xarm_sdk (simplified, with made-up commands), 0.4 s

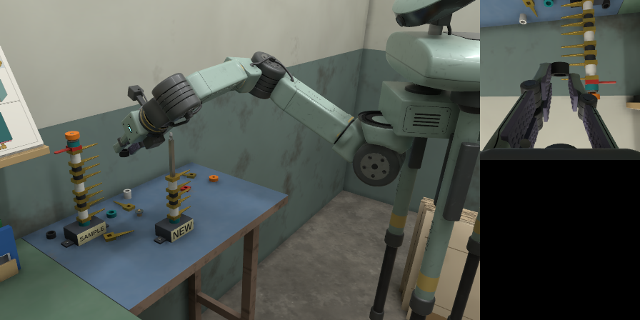R 826 124 271, 63 -49 -61, 62 79 1, 20. Base. Camera 481 966 608, 9 -92 -39, -99 -11 3
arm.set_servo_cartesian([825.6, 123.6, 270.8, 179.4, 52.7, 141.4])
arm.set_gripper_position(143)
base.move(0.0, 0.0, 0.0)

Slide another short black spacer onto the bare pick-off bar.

arm.set_servo_cartesian([758.7, 77.3, 327.1, 179.7, 52.8, 148.9])
arm.set_gripper_position(86)
base.move(-0.1, -0.1, 0.0)
